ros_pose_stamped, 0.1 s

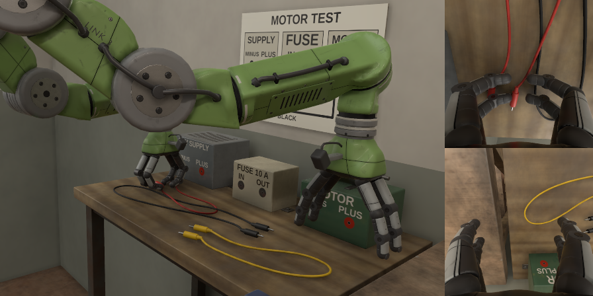R 424 -332 81, 0 0 -100, 0 100 0, 126, tips 18 -74 147, 18 74 147, -18 74 147, -18 -74 147. L 452 215 3, 0 -7 -100, -100 -5 1, 22, tips 18 19 131, 18 -19 131, -18 -19 131, -18 19 130. Base. Camera -144 -673 336, 65 73 -21, 75 -66 4
right_pose: {position: {x: 0.4243, y: -0.3319, z: 0.0814}, orientation: {x: 0.000, y: -1.000, z: 0.000, w: 0.001}}
right_gripper: {position: 0.1261}
right_thumb: {thumb_x: 0.0184, thumb_y: -0.0738, thumb_z: 0.1467}
right_index: {index_x: 0.0184, index_y: 0.0737, index_z: 0.1467}
right_middle: {middle_x: -0.0184, middle_y: 0.0737, middle_z: 0.1467}
right_ring: {ring_x: -0.0184, ring_y: -0.0737, ring_z: 0.1467}
left_pose: {position: {x: 0.4519, y: 0.2151, z: 0.0027}, orientation: {x: 0.723, y: -0.690, z: 0.021, w: 0.025}}
left_gripper: {position: 0.0220}
left_thumb: {thumb_x: 0.0184, thumb_y: 0.0192, thumb_z: 0.1306}
left_index: {index_x: 0.0184, index_y: -0.0188, index_z: 0.1306}
left_middle: {middle_x: -0.0184, middle_y: -0.0189, middle_z: 0.1306}
left_ring: {ring_x: -0.0184, ring_y: 0.0191, ring_z: 0.1301}
base: {forward: 0.0000, left: 0.0000, turn_left: 0.000}

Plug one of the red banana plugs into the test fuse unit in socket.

right_pose: {position: {x: 0.4242, y: -0.3319, z: 0.0814}, orientation: {x: 0.000, y: -1.000, z: 0.001, w: 0.001}}
right_index: {index_x: 0.0184, index_y: 0.0736, index_z: 0.1467}
right_middle: {middle_x: -0.0184, middle_y: 0.0736, middle_z: 0.1467}
left_pose: {position: {x: 0.4476, y: 0.2150, z: -0.0018}, orientation: {x: 0.722, y: -0.691, z: 0.021, w: 0.025}}
left_gripper: {position: 0.0217}
left_thumb: {thumb_x: 0.0184, thumb_y: 0.0193, thumb_z: 0.1300}
left_index: {index_x: 0.0184, index_y: -0.0189, index_z: 0.1305}
left_middle: {middle_x: -0.0184, middle_y: -0.0189, middle_z: 0.1305}
left_ring: {ring_x: -0.0184, ring_y: 0.0193, ring_z: 0.1302}
base: {forward: 0.0002, left: 0.0001, turn_left: 0.000}
